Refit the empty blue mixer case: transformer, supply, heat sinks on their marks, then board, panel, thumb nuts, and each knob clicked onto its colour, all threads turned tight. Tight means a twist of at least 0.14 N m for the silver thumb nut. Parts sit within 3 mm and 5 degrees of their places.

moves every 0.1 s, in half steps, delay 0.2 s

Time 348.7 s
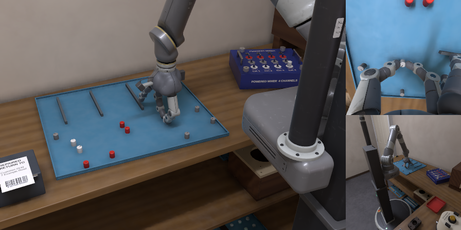C533 R500676528498600504451495587011t500481675i530615664m500514676r470615664e536523487

Rt500509497i500493504m500486495r500492505
R502496499i500494504r500493504
R504476499i500494504r500492504
R514454503i500495503r500493504
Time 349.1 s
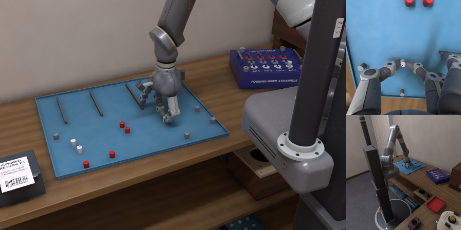C533 R500676528498600504451495587010t500481675i530606670m500515677r470605671e536523487

R544444508i500494504r500494503
R579448514i500493503r500495503
R606464517
R620482520
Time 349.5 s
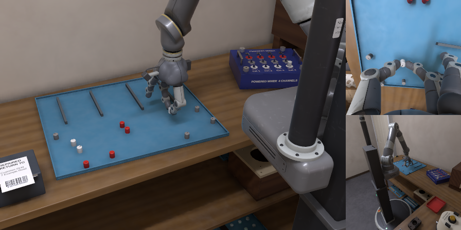C533 R506666529497600504451495587010t500481675i530599674m500514677r470597675e543516485

R623490520
R624490522
R622490526
R620490534
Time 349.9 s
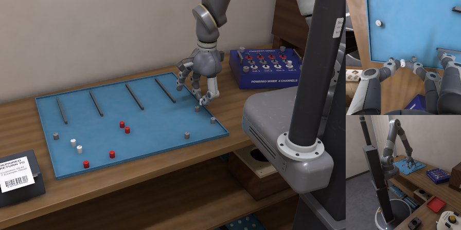C533 R533662533497600504451495587010t500481675i530594676m500514677r470595676e559508487

R618490545499502498500
R613488556
R606488566
R599490578
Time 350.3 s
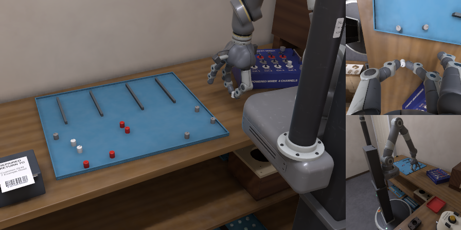C533 R560659542497600504452495588010t500481675i530595676m500514677r470595676e574505490

R590490586
R581490595e525522544
R574490602e519528550
R569490605
